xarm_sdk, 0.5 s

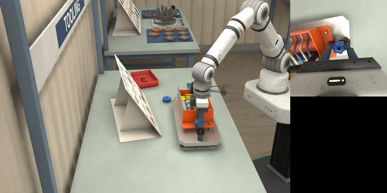R 623 205 125, 1 0 -100, 43 90 0, 50. Camera 1286 1265 905, -32 -82 -47, -92 38 -3
arm.set_servo_cartesian([623.3, 204.9, 125.0, 179.8, 0.3, 154.7])
arm.set_gripper_position(383)

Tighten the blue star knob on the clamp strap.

arm.set_servo_cartesian([623.1, 205.6, 125.0, 180.1, -0.1, 224.7])
